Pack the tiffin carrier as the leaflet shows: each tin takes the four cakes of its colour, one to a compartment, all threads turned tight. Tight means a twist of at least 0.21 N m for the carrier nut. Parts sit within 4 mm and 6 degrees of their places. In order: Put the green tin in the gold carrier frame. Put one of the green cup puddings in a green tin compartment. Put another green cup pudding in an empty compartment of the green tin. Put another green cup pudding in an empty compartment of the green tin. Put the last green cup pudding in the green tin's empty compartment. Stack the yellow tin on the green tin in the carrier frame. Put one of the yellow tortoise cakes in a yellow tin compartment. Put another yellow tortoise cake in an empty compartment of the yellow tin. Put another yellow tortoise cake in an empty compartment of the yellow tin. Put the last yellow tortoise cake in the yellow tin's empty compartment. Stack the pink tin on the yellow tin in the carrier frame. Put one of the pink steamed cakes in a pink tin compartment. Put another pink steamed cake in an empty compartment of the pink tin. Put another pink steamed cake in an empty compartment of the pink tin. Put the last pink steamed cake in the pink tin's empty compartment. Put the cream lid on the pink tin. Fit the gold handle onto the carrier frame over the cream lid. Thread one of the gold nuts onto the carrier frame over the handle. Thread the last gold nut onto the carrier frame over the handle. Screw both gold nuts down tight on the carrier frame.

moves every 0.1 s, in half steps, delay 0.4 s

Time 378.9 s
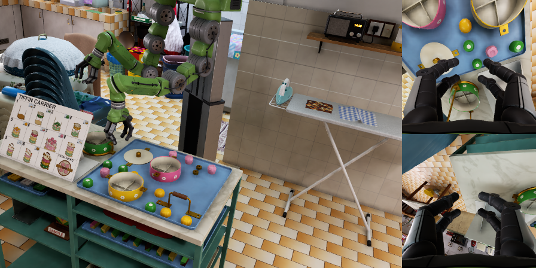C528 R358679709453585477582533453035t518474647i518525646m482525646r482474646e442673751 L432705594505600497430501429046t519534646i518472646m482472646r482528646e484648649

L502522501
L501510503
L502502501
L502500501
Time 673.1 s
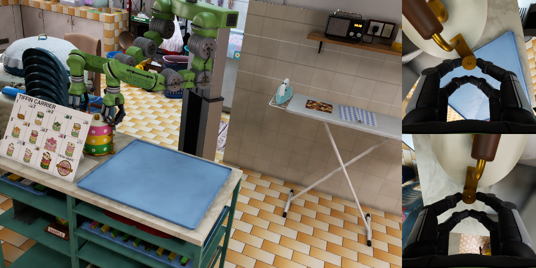C528 R372696647500600500472500404021t518482646i518519646m482506643r482495643e415651709 L418696625500600500586499551021t519518646i518482646m482494642r482506642e480652667

R496498494500428500500t500498500i500501500m500501500r500498500 L513498506497424501500t500502500i500499500m500498500r500502500
R495498491500410500500t500498500i500502500m500502500r500498500 L516500509500404500500t500502500i500498500m500498500r500502500
R498496490500406500500t500495500i500505500m500508501r500492501 L515500511500402500500t500505500i500495500m500492501r500508501
R502498490500406500500i500505500m500513502r500487502 L512498512500402500500t500504500i500494500m500487503r500513503
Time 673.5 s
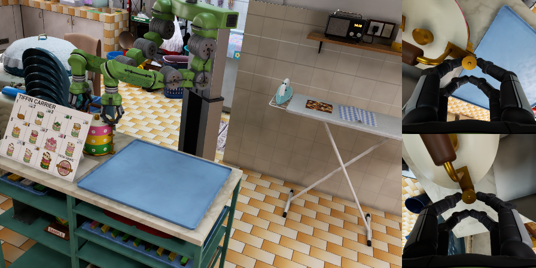C528 R373696648500600500436500423024t518481647i518520647m482507643r482494643e415654710 L416696624500600500599500511023t519520647i518481646m482493643r482507643e479649667

R505498489498406499500t500503500i500496500m500506503r500494503 L511500516500402500500t499496500i500503500m500494503r500506503e501518503
R505498489498406499500i500495500e500486491 L508500517500402500500t499495500i500504500e500514504
R506498492500414500500t500505500i500495500e501490492 L506498516500408500500t500495500i500505500r500498501
R506498496500446500500t500505500i500494500 L503498512500442500500t500499500i500505500
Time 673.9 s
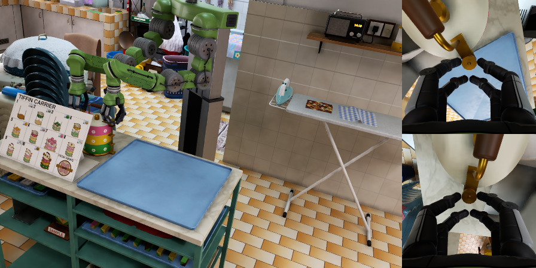C528 R372696646500600500491500400030t518477647i518523647m482510643r482490643e414650708 L419696626500600500574500567030t519523647i518478646m482490643r482510643e481653668

R504496500499480502500t500505498i500492497m500494498r500506498 L499498506500480500500t500501500i500505500
Rt500510496i500484494m500486495r500513495 L501500503t500496499i500504499m500503499r500497499
R501498503500500500500t500515493i500478490m500480491r500519491 Lt500490497i500512496m500511496r500489496
Rt500515494i500479491m500485493r500514493 Lt500485494i500519492m500518492r500482492
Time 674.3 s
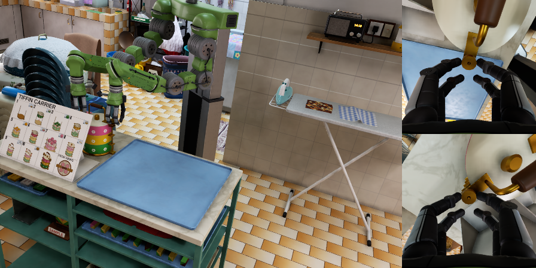C528 R372696643500600500555500417025t518480647i518521647m482517646r482484646e414648707 L420696628500600500512500599026t518520647i518479646m482483646r482517646e482658669

Rt500516494i500478491m500489495r500511495 L501498503t500485494i500521491m500517493r500483492
R500496504500506500500 L502498501500506500500t500485494i500522491
R499496508500536500500 L500498496500538500500t500486495i500521491r500490496
R496496514500568500500 L500498491500572500500i500520492m500509496
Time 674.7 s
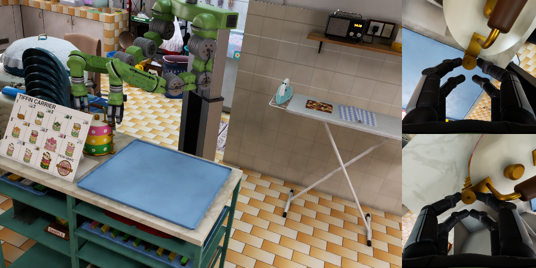C528 R373696643500600500563500422022t519481646i518519646m482506643r482494642e415648706 L420696629500600500503500600022t519519647i518481647m482487645r482512645e482658669

R497496516500582500500t500513495i500482493m500493497r500507497 L496498489500590500500i500519492r500491496
R499496517500586500500t500511496i500485494m500495498r500504498 L493498490500594500500t500487495i500518493m500508497
R501498518500586500500t500512496i500483494m500494497r500506498 L492496492500594500500i500517494m500507497r500493497
R503498519500586500500t500513495i500482493m500492496r500508497 L490496493499594502500t500488496i500516494m500506497e492474494
